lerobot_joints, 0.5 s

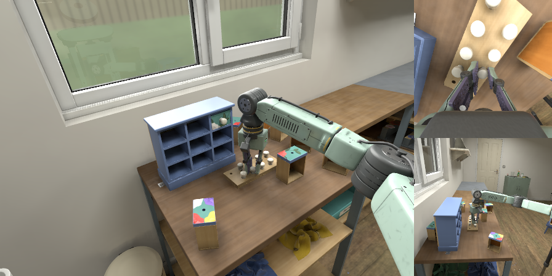R joints 54 86 -76 68 81 -102 71, 816 -235 38, 0 0 -100, -86 -51 0, 19. Torso joints 570. Base. Camera 321 188 528, 78 -40 -48, -50 -86 -10
{"j1.pos": 54.3, "j2.pos": 86.5, "j3.pos": -75.6, "j4.pos": 67.5, "j5.pos": 80.8, "j6.pos": -102.0, "j7.pos": 71.4, "grip.pos": 16, "t1.pos": 570.4, "forward.pos": 0.0, "left.pos": 0.0, "turn_left.pos": 0.0}

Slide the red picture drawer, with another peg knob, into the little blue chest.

{"j1.pos": 54.1, "j2.pos": 87.1, "j3.pos": -75.0, "j4.pos": 67.3, "j5.pos": 81.1, "j6.pos": -102.8, "j7.pos": 71.4, "grip.pos": 0, "t1.pos": 570.4, "forward.pos": -0.1, "left.pos": 0.1, "turn_left.pos": 0.0}
